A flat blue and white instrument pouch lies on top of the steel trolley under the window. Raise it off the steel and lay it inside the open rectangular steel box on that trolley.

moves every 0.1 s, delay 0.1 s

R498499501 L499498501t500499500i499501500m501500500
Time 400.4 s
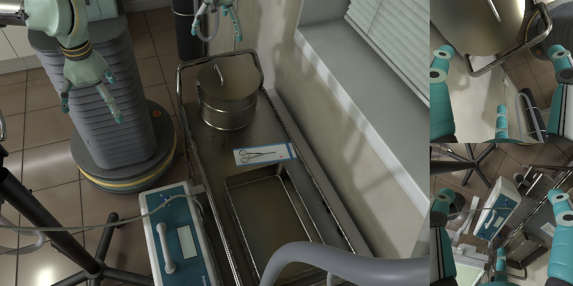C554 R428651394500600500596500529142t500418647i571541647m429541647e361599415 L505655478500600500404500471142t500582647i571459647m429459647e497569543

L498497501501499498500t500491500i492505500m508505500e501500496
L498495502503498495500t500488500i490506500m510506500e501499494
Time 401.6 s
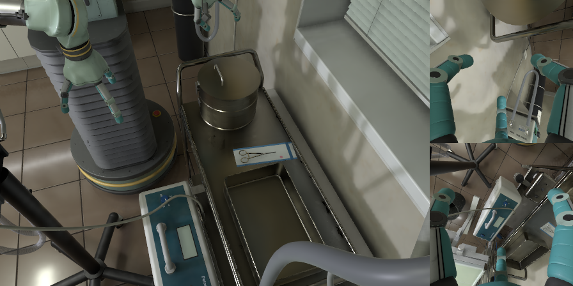C554 R428651394500600500596500529142t500418647i571541647m429541647e361598415 L506646481544582537426556463092t500558647i545474647m454474647e491561519

L499494502506497493500t500496500i497502500m503502500e497500481
Li505497500m495497500
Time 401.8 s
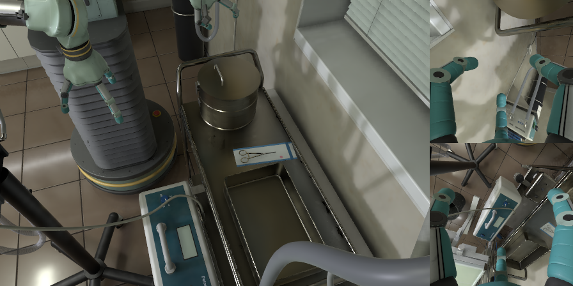C554 R428651393500600500596500529142t500418647i571541647m429541647e361599415 L506644481547578542431562463088t500556647i543475647m457475647e490561516

hold
hold
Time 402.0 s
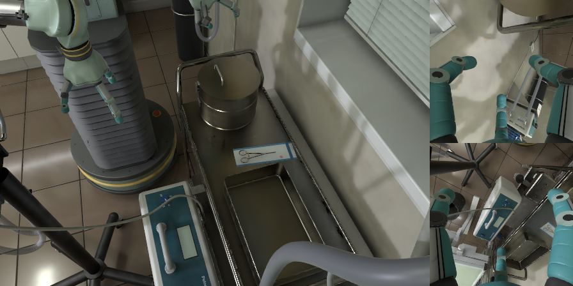C554 R428651394500600500596500529142t500418647i571541647m429541647e361599415 L506644482547577543431563464089t500554647i545474647m455474647e490561515

hold
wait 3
L498497502
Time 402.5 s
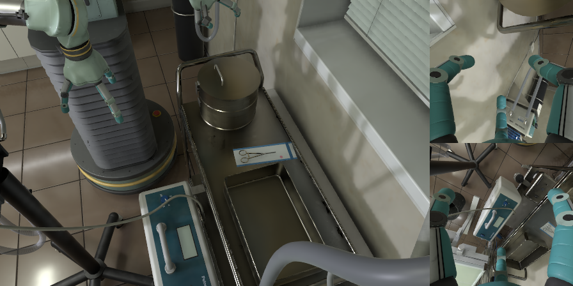C554 R428651394500600500596500529142t500418647i571541647m429541647e361599415 L506644481547577543431563464091t500554647i546473647m454473647e490561515

hold
hold
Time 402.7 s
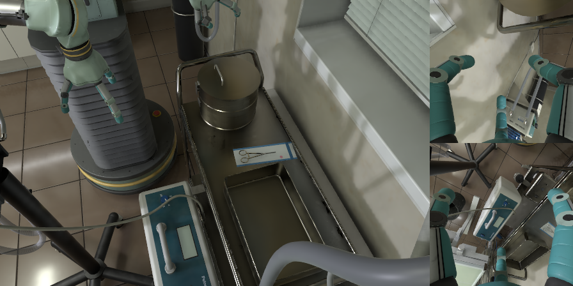C554 R428651394500600500596500529142t500418647i571541647m429541647e361599415 L506644482547577543431563464091t500554647i546473647m454473647e490561515

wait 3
L500498500499499500500
L504498500496498499500
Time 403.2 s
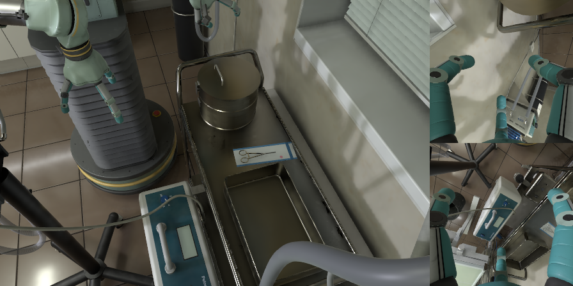C554 R428651394500600500596500529142t500418647i571541647m429541647e361599415 L506644482547577543431563464091t500554647i546473647m454473647e490561515

L509498499491495499500
L516499499485492498500
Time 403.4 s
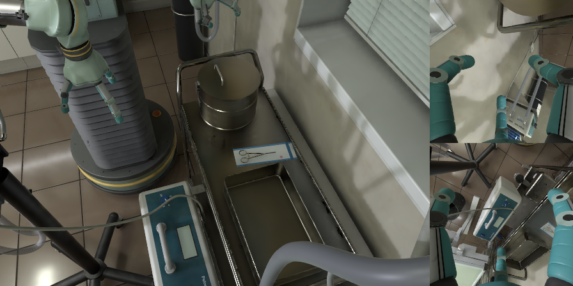C554 R428651394500600500596500529142t500418647i571541647m429541647e361599415 L507644482547577542431562462091t500554647i546473647m454473647e490561516

L522499498480489498500
L528499497476486498500
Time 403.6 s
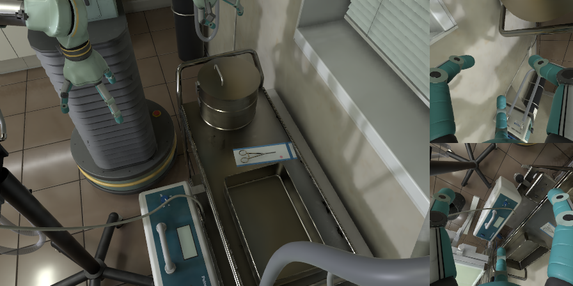C554 R428651393500600500596500529142t500418647i571541647m429541647e361599415 L509644481546580538434560455091t500554647i546473647m454473647e492562520

L533499495472484499500
L537501494468481499500e525531545
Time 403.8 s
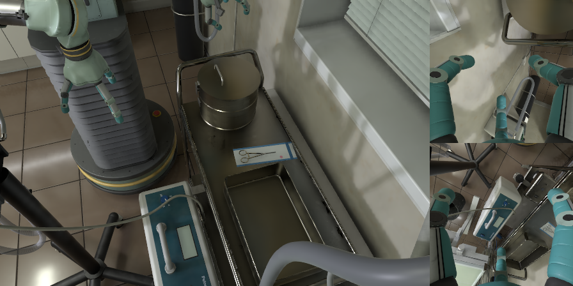C554 R428651394500600500596500529142t500418647i571541647m429541647e361599415 L514644480544584530438553442091t500554647i546473647m454473647e496565527

L540504492465479500500e526539546
L541506489463477501500
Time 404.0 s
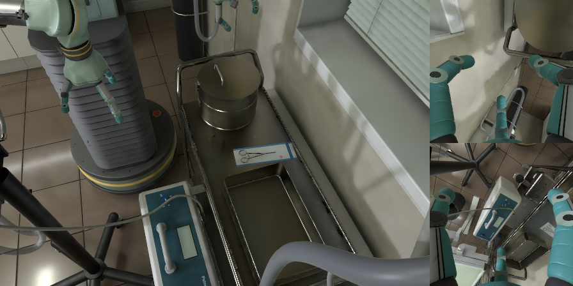C554 R428651394500600500596500529142t500418647i571541647m429541647e361598415 L522645478541590515448537423091t500554647i546473647m454473647e503574539

L541509485462477503500
L540511480462477505500
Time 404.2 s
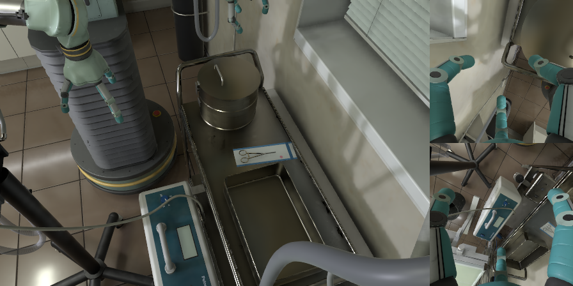C554 R428651394500600500596500529142t500418647i571541647m429541647e361599415 L528646476539592504456522413091t500554647i546473647m454473647e505578544

L537514474462477507500
L533515467463478509500
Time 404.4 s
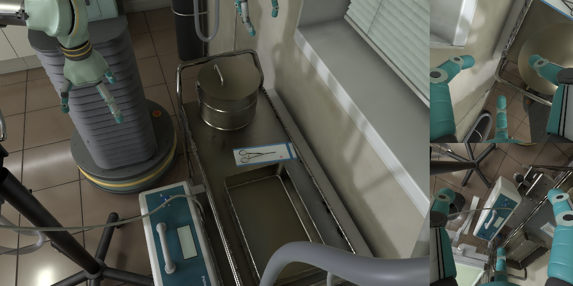C554 R428651394500600500596500529142t500418647i571541647m429541647e361599415 L535648473537592488469500405091t500554647i546473647m454473647e510589550

L527514460464479510500
L521512453466481511500e521569491
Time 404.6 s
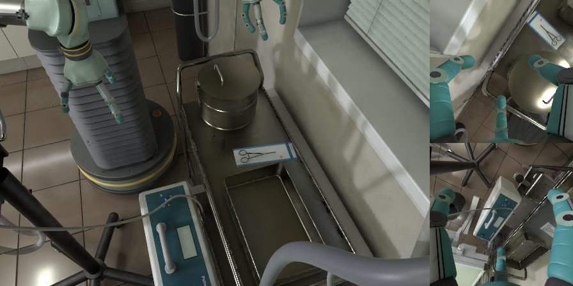C554 R428651394500600500596500529142t500418647i571541647m429541647e361599415 L542651467534590472483476404091t500554647i546473647m454473647e515602553

L515509447467484512500e519566480
L508505442469486512500
